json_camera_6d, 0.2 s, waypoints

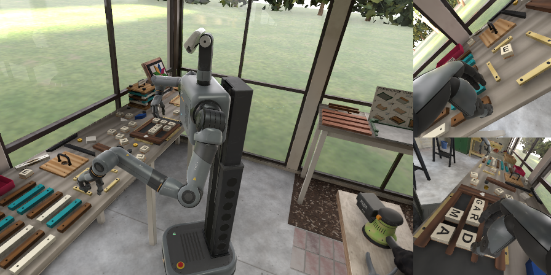R -325 -161 1827, 20 91 35, -48 41 -78, 47, tips 17 15 124, 26 78 125, 6 78 124, -13 42 61. L -495 230 1131, -7 86 50, 93 24 -27, 45, tips 17 -16 124, 26 -77 125, 6 -77 125, -13 -40 67. Base. Camera 1744, 8 -86 -51
{"right": {"position": [-0.325, -0.161, 1.827], "rotation": [0.852, 0.012, -0.523, -0.482, 0.406, -0.776], "gripper": 0.047, "thumb": [0.017, 0.015, 0.124], "index": [0.026, 0.078, 0.125], "middle": [0.006, 0.078, 0.124], "ring": [-0.013, 0.042, 0.061]}, "left": {"position": [-0.495, 0.230, 1.131], "rotation": [0.347, -0.452, 0.821, 0.935, 0.236, -0.265], "gripper": 0.045, "thumb": [0.017, -0.016, 0.124], "index": [0.026, -0.077, 0.125], "middle": [0.006, -0.077, 0.125], "ring": [-0.013, -0.040, 0.067]}, "base": [0.000, 0.000, 0.000]}

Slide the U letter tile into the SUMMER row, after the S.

{"right": {"position": [-0.353, -0.169, 1.835], "rotation": [0.774, 0.103, -0.625, -0.616, 0.353, -0.704], "gripper": 0.048, "thumb": [0.017, 0.014, 0.124], "index": [0.026, 0.079, 0.125], "middle": [0.006, 0.079, 0.124], "ring": [-0.013, 0.041, 0.065]}, "left": {"position": [-0.495, 0.230, 1.132], "rotation": [0.347, -0.452, 0.821, 0.935, 0.235, -0.266], "gripper": 0.045, "thumb": [0.017, -0.016, 0.124], "index": [0.026, -0.077, 0.125], "middle": [0.006, -0.077, 0.125], "ring": [-0.013, -0.040, 0.067]}, "base": [0.000, 0.000, 0.000]}
